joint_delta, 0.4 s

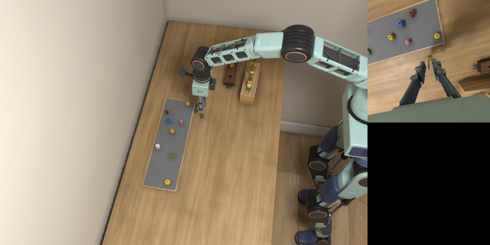R joints -11 55 -21 74 20 55 -12, 640 -14 78, 0 0 -100, -2 -100 0, 22. Torso joints 438. Base. Camera 483 1000 1468, 13 -55 -83, -98 -18 -3

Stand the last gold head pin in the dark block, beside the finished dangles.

R500504502505501490498500
